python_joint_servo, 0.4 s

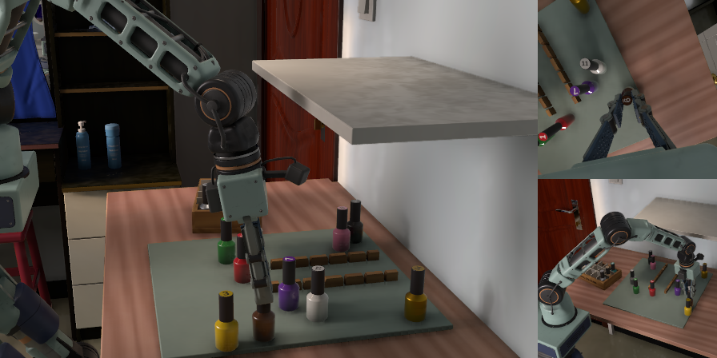R joints 64 44 28 87 -19 45 -21, 469 -405 95, 17 -3 -98, -19 -98 0, 20. Torso joints 319. Base. Camera 290 -1277 536, 20 93 -30, 98 -21 0
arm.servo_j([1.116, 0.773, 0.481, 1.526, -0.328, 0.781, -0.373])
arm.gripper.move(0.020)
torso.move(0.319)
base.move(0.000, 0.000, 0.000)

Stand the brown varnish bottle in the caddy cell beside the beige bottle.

arm.servo_j([1.118, 0.761, 0.485, 1.525, -0.323, 0.794, -0.375])
arm.gripper.move(0.011)
